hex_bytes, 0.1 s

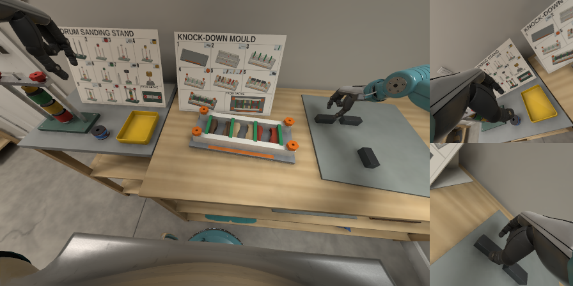R 475 402 435, 0 100 0, 5 0 100, 25, tips 15 19 124, 16 75 126, 6 43 74. L -335 167 328, 0 100 1, 18 1 -98, 26, tips 15 -18 124, 15 -76 125, 6 -43 74. Base. Camera 1293, 0 82 57, 100 0 0

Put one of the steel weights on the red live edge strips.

7FF80684E800800800BD2800800800800800800800800800800800800800800800BAB800800800800800800800800800800800800
